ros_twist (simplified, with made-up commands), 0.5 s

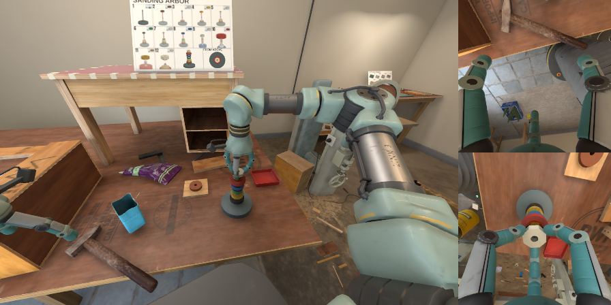R 472 -243 946, 0 0 -100, 80 -60 0, 35, tips 0 -25 146, 22 13 146, -22 13 146. L 398 269 986, 0 0 -100, 0 -100 0, 142, tips 0 82 147, 71 -41 147, -71 -41 147. Base. Head -25 33. Camera 107 -37 1301, 76 -35 -55, -42 -91 0

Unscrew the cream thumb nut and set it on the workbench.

right_twist: {linear: {x: -0.001, y: 0.000, z: 0.003}, angular: {x: 0.00, y: 0.00, z: 0.21}}
right_gripper: {position: 0.044}
right_thumb: {thumb_x: 0.000, thumb_y: -0.027, thumb_z: 0.009}
right_index: {index_x: 0.035, index_y: 0.018, index_z: 0.013}
right_middle: {middle_x: -0.035, middle_y: 0.020, middle_z: 0.011}
left_twist: {linear: {x: 0.000, y: 0.001, z: 0.000}, angular: {x: 0.00, y: 0.00, z: 0.00}}
left_gripper: {position: 0.142}
left_thumb: {thumb_x: 0.000, thumb_y: 0.000, thumb_z: 0.000}
left_index: {index_x: 0.000, index_y: 0.000, index_z: 0.000}
left_middle: {middle_x: 0.000, middle_y: 0.000, middle_z: 0.000}
cmd_vel: {linear: {x: 0.000, y: 0.000}, angular: {z: 0.000}}
head: {pan: 0.00, tilt: 0.00}
